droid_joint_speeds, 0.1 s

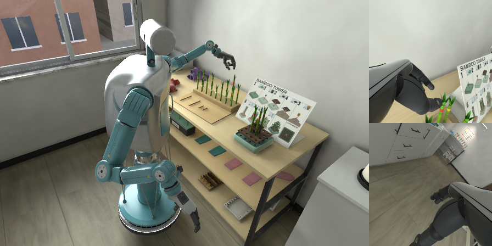R joints -18 27 38 129 25 -83 23, 323 -502 58, 0 -1 -100, 82 -58 0, 96, tips 15 -12 123, 21 106 124, 4 106 125. L joints 9 66 32 86 89 -68 28, 493 549 285, 37 -62 -69, -87 -49 -2, 12, tips 15 -28 124, 15 -67 125, 6 -43 74. Torso joints 295. Base. Camera 372 -1024 879, -10 81 -57, 99 14 2

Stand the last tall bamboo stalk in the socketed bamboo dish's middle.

[0.00, 0.00, 0.00, 0.00, 0.00, 0.00, 0.00, 0.00, 0.000, 0.000, 0.000, 0.000, 0.000, 0.000, 0.000, 0.000, 0.000, 0.10, -0.15, -0.34, -0.14, -0.08, 0.22, -0.18, 0.88, 0.000, 0.000, 0.000, 0.000, 0.000, 0.000, 0.000, 0.000, 0.000, 0.000, 0.000, 0.000, 0.00]
